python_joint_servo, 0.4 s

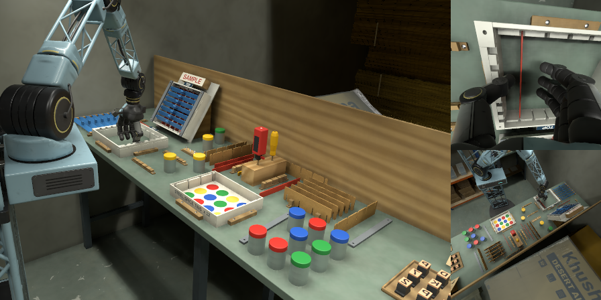R joints -56 50 -1 94 10 33 -55, 462 618 54, -3 10 -99, -21 97 11, 46, tips 0 -34 173, 30 35 178, 0 35 178, -30 35 178. Torso joints 593. Base. Camera 16 -1020 672, 47 80 -37, 87 -48 6
arm.servo_j([-0.973, 0.866, -0.018, 1.636, 0.180, 0.581, -0.965])
arm.gripper.move(0.046)
arm.move_thumb(0.000, -0.034, 0.173)
arm.move_index(0.030, 0.035, 0.178)
arm.move_middle(0.000, 0.035, 0.178)
arm.move_ring(-0.030, 0.035, 0.178)
torso.move(0.593)
base.move(0.000, 0.000, 0.000)

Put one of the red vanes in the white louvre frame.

arm.servo_j([-0.960, 0.835, -0.015, 1.654, 0.176, 0.595, -0.971])
arm.gripper.move(0.068)
arm.move_thumb(0.000, -0.057, 0.177)
arm.move_index(0.030, 0.036, 0.178)
arm.move_middle(0.000, 0.036, 0.178)
